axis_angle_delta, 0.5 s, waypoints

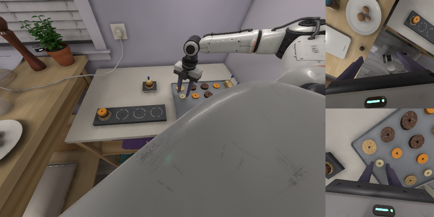R 394 -453 48, 0 0 -100, -98 -22 0, 45. L 428 241 317, 0 0 -100, 0 -100 0, 128. Base. Head -42 53. Camera 125 -50 516, 45 -40 -80, -67 -74 0

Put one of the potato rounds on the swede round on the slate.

right position: 0.0 0.0 -2.8
base: 0.0 0.0 0.0
head: 0.1 0.0
